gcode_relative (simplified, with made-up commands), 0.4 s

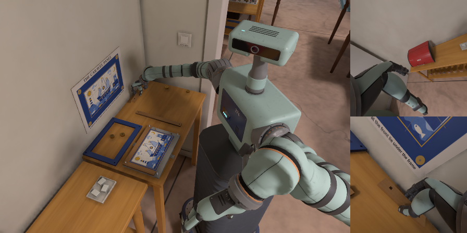R 343 -685 62, 0 -1 -100, 79 -61 0, 22, tips 13 21 104, 18 54 106, 4 55 105. L 377 413 575, 0 0 -100, -100 0 0, 81, tips 13 10 103, 18 -89 104, 3 -90 105. Base. Camera 511 601 1092, -23 -68 -70, -95 31 0

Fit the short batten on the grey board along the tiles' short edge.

T1 G91 G1 X-14.9 Y60.6 Z9.9 A-0.3 B-0.1 C16.1 S6.6
T2 G91 G1 X-0.3 Y0.1 Z0.1
